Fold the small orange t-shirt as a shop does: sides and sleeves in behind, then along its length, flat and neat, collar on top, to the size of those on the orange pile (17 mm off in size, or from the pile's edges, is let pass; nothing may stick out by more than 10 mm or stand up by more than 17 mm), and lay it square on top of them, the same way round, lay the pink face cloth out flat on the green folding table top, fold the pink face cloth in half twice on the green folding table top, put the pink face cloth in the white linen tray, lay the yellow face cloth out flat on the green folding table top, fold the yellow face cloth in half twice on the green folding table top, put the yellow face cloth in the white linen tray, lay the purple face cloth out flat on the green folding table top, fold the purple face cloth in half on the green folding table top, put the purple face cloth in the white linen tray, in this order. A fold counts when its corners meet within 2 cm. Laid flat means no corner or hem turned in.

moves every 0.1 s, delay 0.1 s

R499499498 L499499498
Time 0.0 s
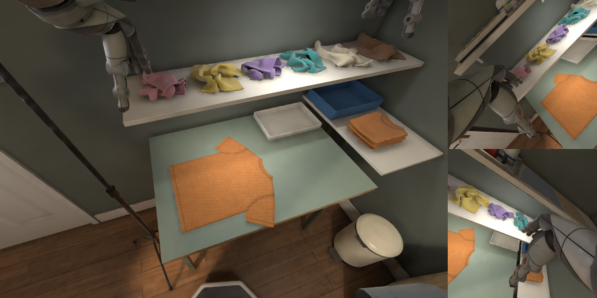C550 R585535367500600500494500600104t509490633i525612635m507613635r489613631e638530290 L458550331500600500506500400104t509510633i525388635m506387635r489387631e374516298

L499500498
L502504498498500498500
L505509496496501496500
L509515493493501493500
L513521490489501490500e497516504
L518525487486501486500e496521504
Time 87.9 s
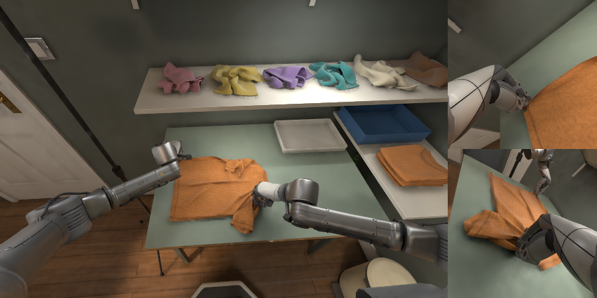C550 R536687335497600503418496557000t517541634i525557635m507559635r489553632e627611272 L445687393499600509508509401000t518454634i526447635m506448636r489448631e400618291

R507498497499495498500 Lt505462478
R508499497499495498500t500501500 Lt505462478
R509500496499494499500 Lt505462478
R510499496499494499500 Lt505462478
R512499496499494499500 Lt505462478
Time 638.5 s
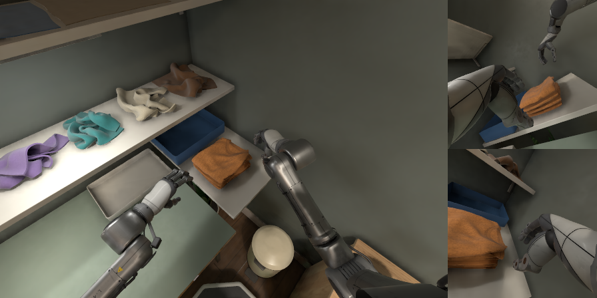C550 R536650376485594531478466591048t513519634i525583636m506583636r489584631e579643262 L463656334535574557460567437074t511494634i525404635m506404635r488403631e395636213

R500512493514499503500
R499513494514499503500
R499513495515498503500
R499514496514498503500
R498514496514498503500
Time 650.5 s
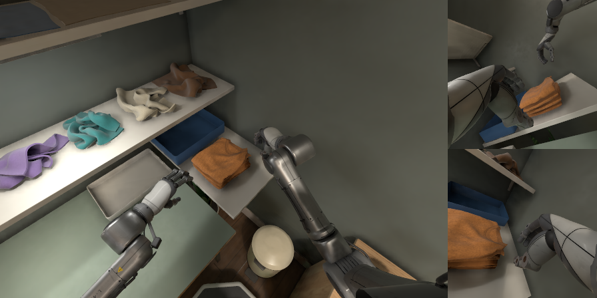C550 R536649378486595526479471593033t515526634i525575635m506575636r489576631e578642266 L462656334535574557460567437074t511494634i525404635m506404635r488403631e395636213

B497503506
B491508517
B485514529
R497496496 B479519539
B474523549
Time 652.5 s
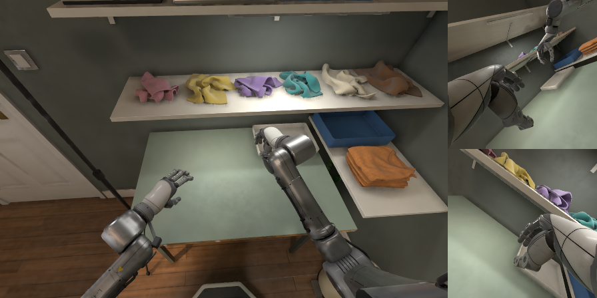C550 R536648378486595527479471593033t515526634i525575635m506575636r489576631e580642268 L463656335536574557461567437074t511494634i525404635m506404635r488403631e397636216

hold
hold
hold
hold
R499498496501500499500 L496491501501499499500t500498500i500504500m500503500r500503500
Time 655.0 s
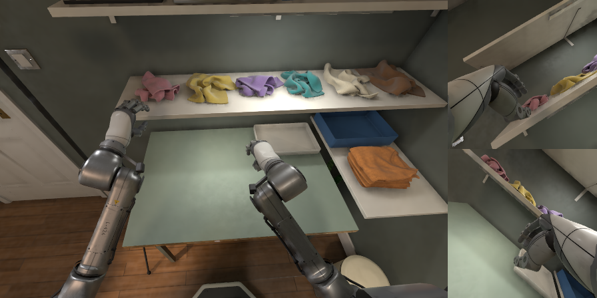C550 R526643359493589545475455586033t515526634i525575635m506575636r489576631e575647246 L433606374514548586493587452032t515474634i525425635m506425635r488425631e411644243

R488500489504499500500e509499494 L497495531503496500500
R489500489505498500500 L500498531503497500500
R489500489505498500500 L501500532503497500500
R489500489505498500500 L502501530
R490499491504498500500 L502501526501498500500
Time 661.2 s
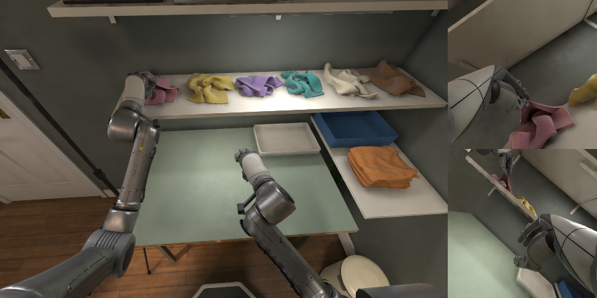C550 R515643351490582556472443577033t515526634i525575635m506575636r489576631e575647236 L432597412507542591497591458000t517458635i525443636m506445637r489448632e427636278

L500482493t502484495
L500483492t502484495
L500482490t502484495
L500482489t502484495i498509497
L500485490t502484495
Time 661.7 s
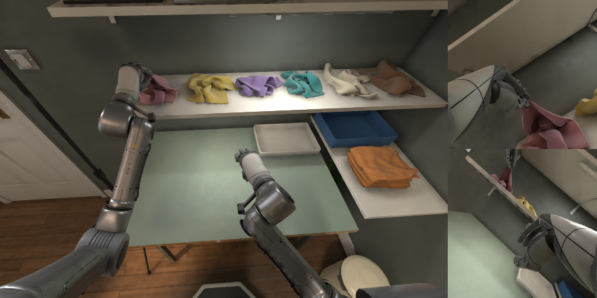C550 R515643351490582556472443577033t515526634i525575635m506575636r489576631e575647236 L432588408507542591497591458000t517458636i525443636m507444637r489448632e423635278

L500490493t502484495
L500494495t502484494
Lt502484494
L501498499t502484494
Lt502483495
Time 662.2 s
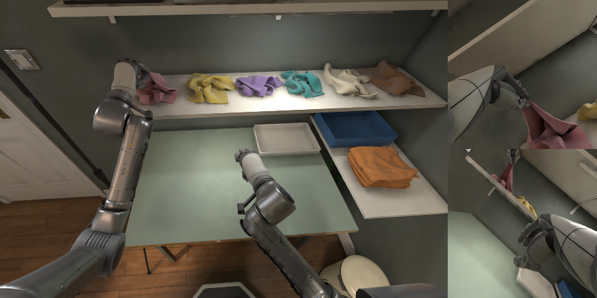C550 R515643351490582556472443577033t515526634i525575635m506575636r489576631e575647236 L432584406507542591497591458000t517458635i525444636m506445637r489448632e421635278

Lt502483495
L500499498t502483495
L500496495501500500500t502483494
L501491490502500500500t502483494
L501486485503500500500t502483494
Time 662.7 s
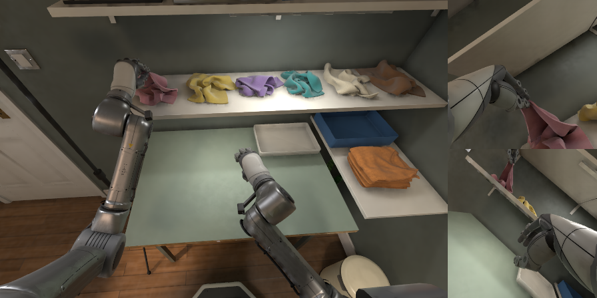C550 R515643351490582556472444577033t515526634i525575635m506575636r489576631e575647236 L432583404507541591497591459000t517458636i525444636m506445637r489448632e421635278

L502484481504501500500t502483494
L502483480504501500500t502483494
L502483479504501500500t502483495
L502485479505502500500t502483495
L501486479505503499500t502483494
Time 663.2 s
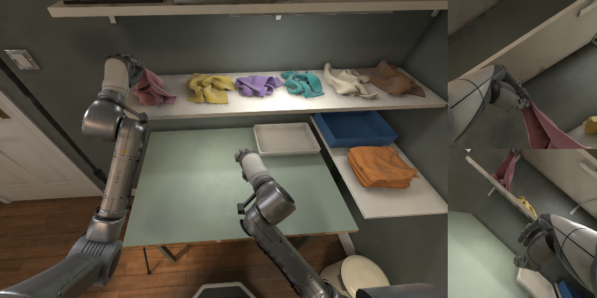C550 R515643351490582556472443577033t515526634i525575635m506575636r489576631e575647236 L432575396508535593497594465000t517458636i525444636m506445637r489448632e419636274

L502485478505503499500t502484494
L502486477505503499500t502484494
L503486477506504499500t502483494
L504486477506505499500t502483495
L505487477506505499500t502483495
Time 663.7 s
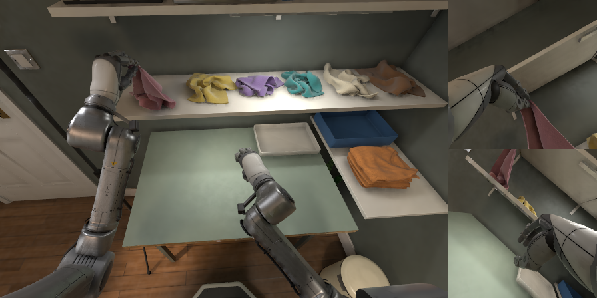C550 R515643351490582556472443577033t515526634i525575635m506575636r489576631e575647236 L434567383515525596496597476000t517458635i525444636m506445637r489448632e415638268

L506488477507505498500t502483495
L507489477507505498500t502484494
L508489477507505499500t502484494
L507491477506505499500t502484494
L507493477505505499500t502483495
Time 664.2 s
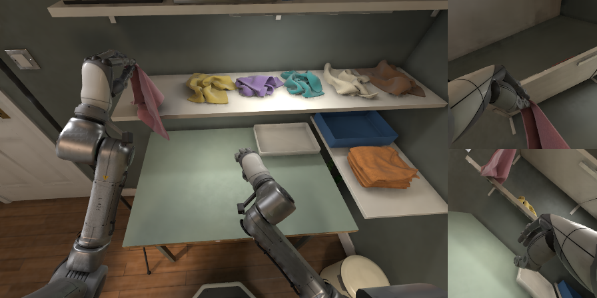C550 R515643351490582556472443577033t515526634i525575635m506575636r489576631e575647237 L438560371524513596497599488000t517458635i525443636m506445637r489448632e413640261

L508495477505505499500t502483495
L510496476505506499500t502483495
L512497476504506500500t502484494
L513496476504506500500t502484494
L513496477503506499500t502484494
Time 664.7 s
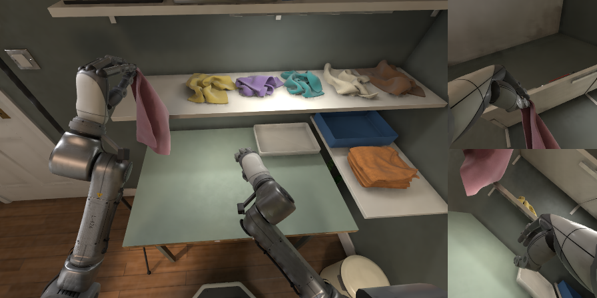C550 R515643351490582556472443577033t515526634i525575635m506575636r489576631e575647237 L443558358533504594497600496000t517458636i525443636m506445637r489448632e411642252

L514497477503506499500t502484494
L515497478502506499500t502484495
L516498480501505499500t502483495
L516499481500504499500t502483495
L515500482500504500500t502484495
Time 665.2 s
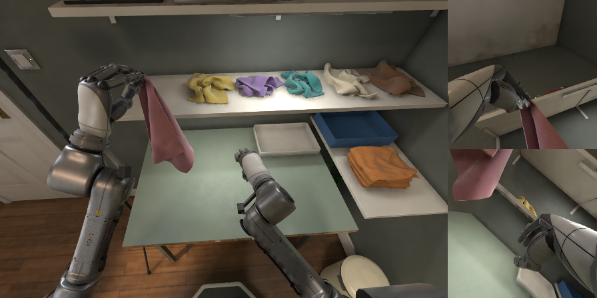C550 R515643351490582556472443577033t515526634i525575635m506575636r489576631e575647237 L451557347542500591499600500000t517458636i525443636m506445637r489448632e411643245

L515503484499504501500t502484494
L516507485497503501500t502484494
L516512487496503501500t502484494
L516515488496504502500t502483495
L515516489496504503500t502483495e486496489
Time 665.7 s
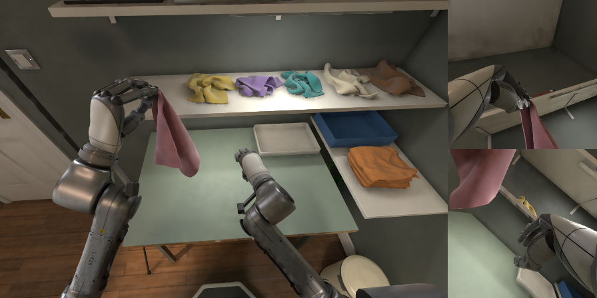C550 R515643351490582556472444577033t515526634i525575635m506575636r489576631e575647237 L460561339548505588498600495000t517458635i525443636m506445637r489448632e412644238

L513515491495503503500t502483495
L511513494496503503500t502484494
L509510495497502502500t502484494
L505505497498501502500t502484494
L502501498t502483495
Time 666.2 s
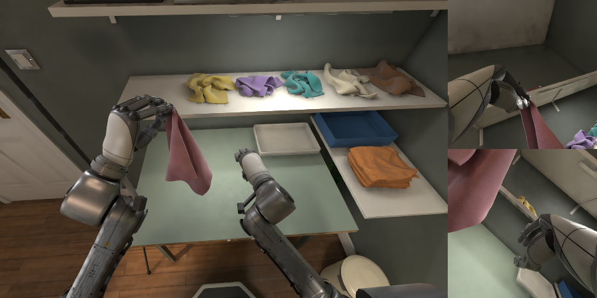C550 R515643351490582556472444577033t515526634i525575635m506575636r489576631e575647237 L466569336551514585493599488000t517458635i525443636m506445637r489448632e408643233

Lt502483495
Lt502483495
Lt502484494
Lt502484494
Lt502484494
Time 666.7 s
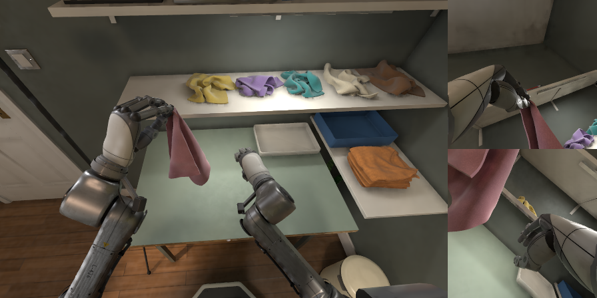C550 R515643351490582556472443577033t515526634i525575635m506575636r489576631e575647237 L466569336551515585492599488000t517458636i525443636m506445637r489448632e407643233

Lt502483495
Lt502483495
Lt502483495
Lt502484494
Lt502484494
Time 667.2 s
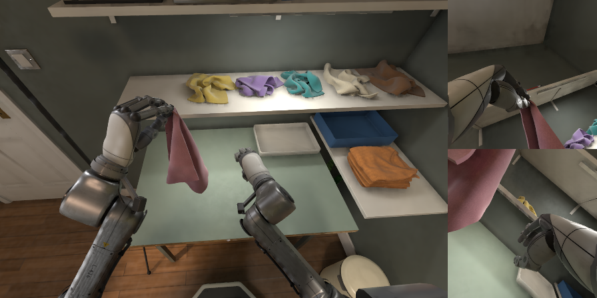C550 R515643351490582556472443577033t515526634i525575635m506575636r489576631e575647237 L466569336551514585492599488000t517458636i525443636m506445637r489448632e407643233

Lt502484494
Lt502483495
Lt502483495
Lt502483495
Lt502484494
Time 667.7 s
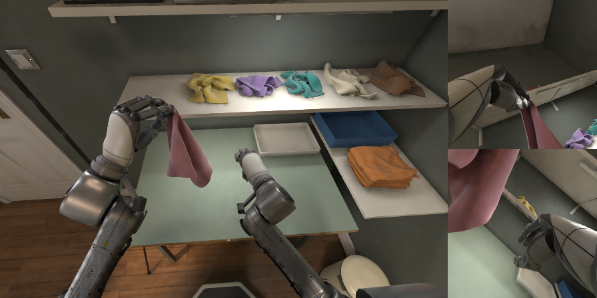C550 R515643351490582556472443577033t515526634i525575635m506575636r489576631e575647237 L466569336551514585492599488000t517458636i525443636m506445637r489448632e407643233

Lt502484494
Lt502484494
Lt502483495
Lt502483495
Lt502483495
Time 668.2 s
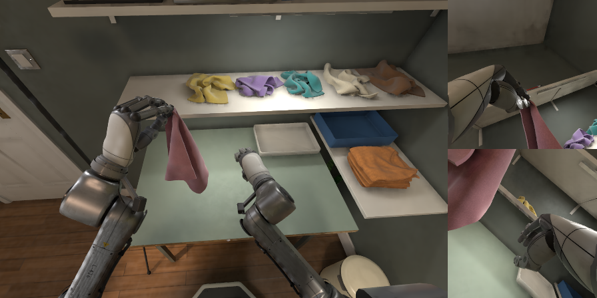C550 R515643351490582556472443577033t515526634i525575635m506575636r489576631e575647237 L466569336551514585492599488000t517458635i525443636m506445637r489448632e407643233

Lt502484494
Lt502484494
Lt502484494
Lt502483495
Lt502483495
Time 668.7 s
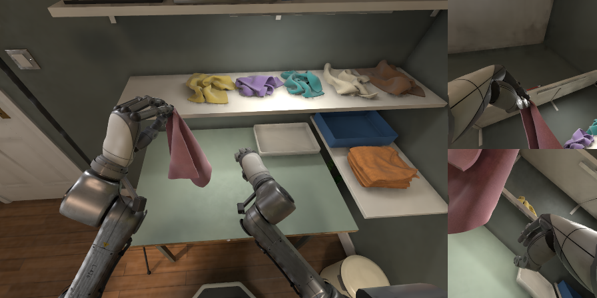C550 R515643351490582556472443577033t515526634i525575635m506575636r489576631e575647237 L466569336551514585492599488000t517458635i525443636m506445637r489448632e407643233

Lt502483495
Lt502484494
Lt502484494
Lt502484494
Lt502483495
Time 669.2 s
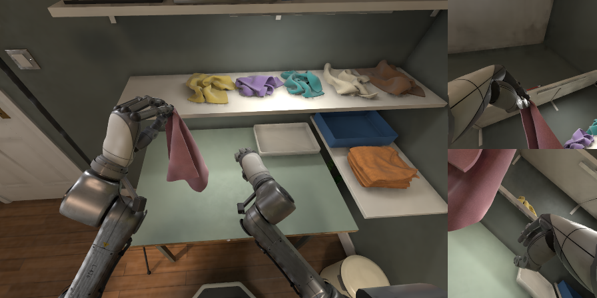C550 R515643351490582556472443577033t515526634i525575635m506575636r489576631e575647237 L466569336551514585492599488000t517458635i525443636m506445637r489448632e407643233

Lt502483495
Lt502483495
Lt502484494
Lt502484494
Lt502484494
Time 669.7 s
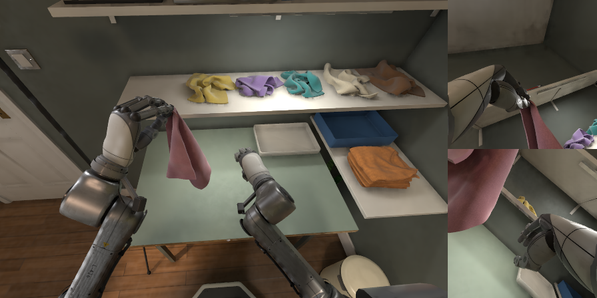C550 R515643351490582556472443577033t515526634i525575635m506575636r489576631e575647237 L466569336551514585492599488000t517458636i525443636m506445637r489448632e407643233

Lt502483495
Lt502483495
Lt502483495
Lt502484494
Lt502484494
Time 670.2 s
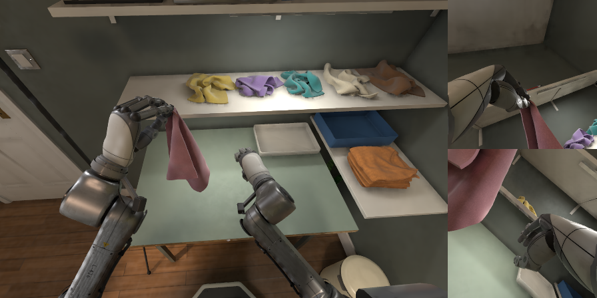C550 R515643351490582556472443577033t515526634i525575635m506575636r489576631e575647237 L466569336551514585492599488000t517458636i525443636m506445637r489448632e407643233

Lt502484494
Lt502483495
Lt502483495
Lt502483495
Lt502484494
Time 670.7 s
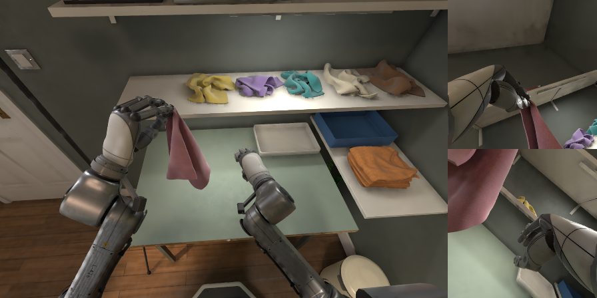C550 R515643351490582556472443577033t515526634i525575635m506575636r489576631e575647237 L466569336551514585492599488000t517458636i525443636m506445637r489448632e407643233

Lt502484494
Lt502484494
Lt502483495
Lt502483495
Lt502483495
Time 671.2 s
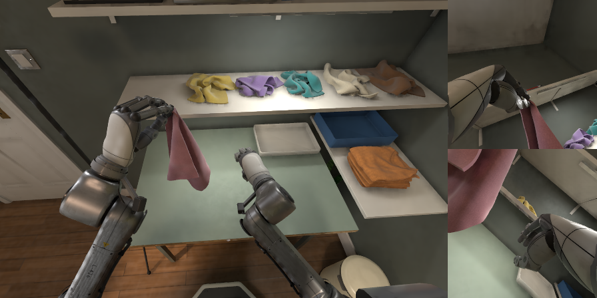C550 R515643351490582556472443577033t515526634i525575635m506575636r489576631e575647237 L466569336551514585492599488000t517458635i525443636m506445637r489448632e407643233

Lt502484494
Lt502484494
Lt502484494
Lt502483495
Lt502483495
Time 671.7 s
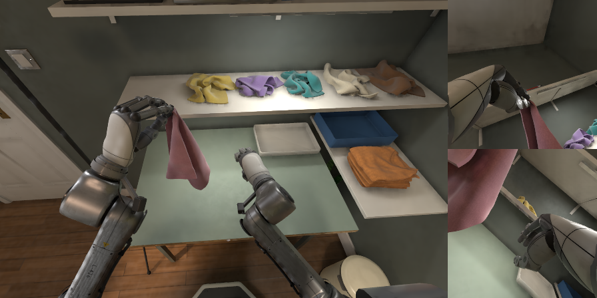C550 R515643351490582556472443577033t515526634i525575635m506575636r489576631e575647237 L466569336551514585492599488000t517458635i525443636m506445637r489448632e407643233

Lt502483495
Lt502484494
Lt502484494
Lt502484494
Lt502483495
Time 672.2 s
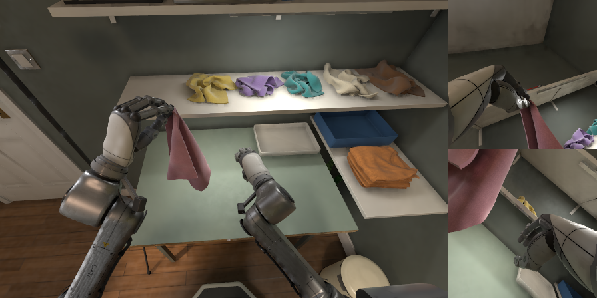C550 R515643351490582556472443577033t515526634i525575635m506575636r489576631e575647237 L466569336551514585492599488000t517458635i525443636m506445637r489448632e407643233

Lt502483495
Lt502483495
Lt502484494
Lt502484494
Lt502484494
Lt502483495
Lt502483495
Lt502483495
Lt502484494
Lt502484494
Lt502484494
Lt502483495
Lt502483495
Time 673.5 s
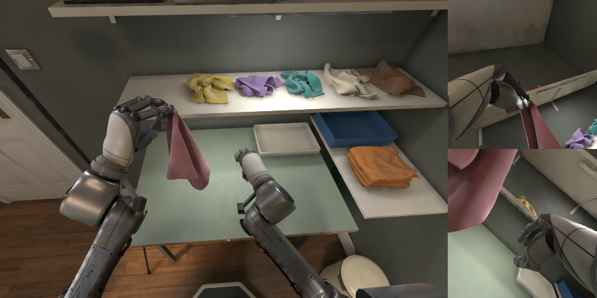C550 R515643351490582556472443577033t515526634i525575635m506575636r489576631e575647237 L466569336551514585492599488000t517458636i525443636m506445637r489448632e407643233

Lt502483495
Lt502484494
Lt502484494
Lt502484494
Lt502483495
Rt500501500m500498499r500499500 Lt502483495
R501499498498499502500t500503500i500497500m500496499r500497500 Lt502483495
R502498497496499505500i500499500m500499500r500497500 Lt502484494
R502496496493498509500t500500501i500501500r500499500 Lt502484494
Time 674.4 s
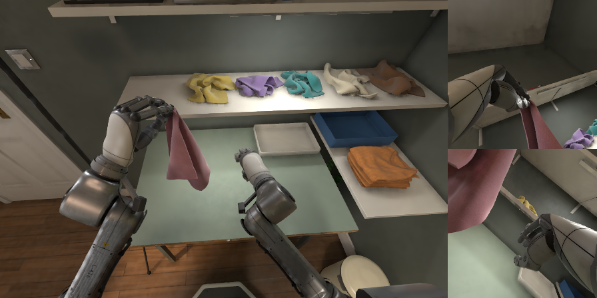C550 R515643351489583555472444578030t515528634i525574635m506573635r489574631e576647237 L466569336551514585492599488000t517458636i525443636m506445637r489448632e407643233

R502496494492497512500t500501500i500498500m500499500r500499500 Lt502484494
R502496494491497512500t500503499i500498500m500499500 Lt502483495
R502496494491497512500t500501499i500501500 Lt502483495
R502495494492497513500i500501500 Lt502483495
R502496494492498513500t500503500i500499500m500499500 Lt502484494
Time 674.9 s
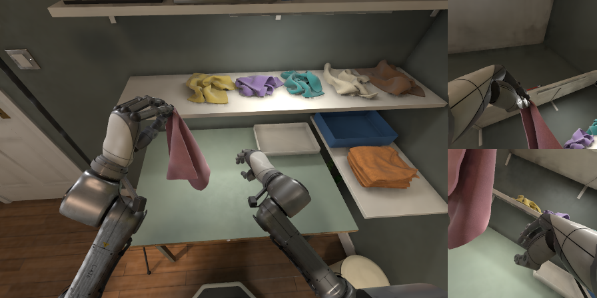C550 R515642348467585540479452585027t515530634i525573635m506572635r489572631e582646240 L466569336551514585492599488000t517458636i525443636m506445637r489448632e407643233

R501496494492498513500t501508498i499495499m500498499 Lt502484494
R500496494492498513500t501511498i499494499m500497499 Lt502484494
R500497494493499512500t499496501i500500501m500500501 Lt502483495
R500497494494499512500m500501501 Lt502483495
R500496494494499513500 Lt502483495
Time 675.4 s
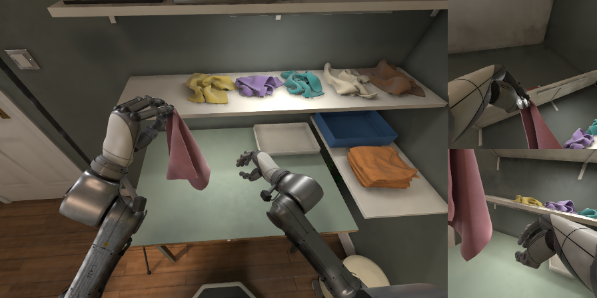C550 R514640344445579527487461591020t516534633i524570635m506571635r489572631e587644239 L466569336551515585492599488000t517458636i525443636m506445637r489448632e407643233

R500496494494499513500 Lt502484494
R499496494494499512500 Lt502484494
R499497494494499512500 Lt502484494
R499497494495500512500 Lt502483495
R498497494496500512500 Lt502483495
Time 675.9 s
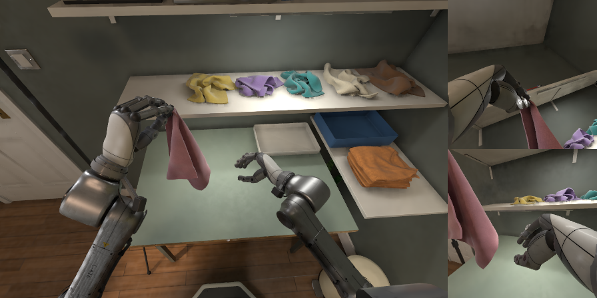C550 R513638341429568518493469595026t515530634i525571636m506571635r489572631e591643236 L466569336551515585492599488000t517458635i525443636m506445637r489448632e407643233

R497497494496500512500 Lt502483495
R498497494496501511500 Lt502484494
R497497494496501511500 Lt502484494
R496497493497501512500 Lt502484494
R495497493497501512500 Lt502483495
